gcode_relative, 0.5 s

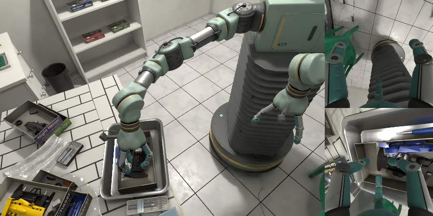R 642 -582 808, 39 -1 -92, -87 32 -37, 48, tips 0 -32 147, 28 16 147, -28 16 146. L 444 -88 857, 0 0 -100, 0 -100 0, 142, tips 0 82 147, 71 -41 147, -71 -41 147. Camera 948 -372 1468, -65 -17 -74, -16 98 -8

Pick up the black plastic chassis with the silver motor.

T1 G91 G1 X-1.6 Y-0.2 Z-0.7 A-6.2 B3.5 C10.0 S48.8
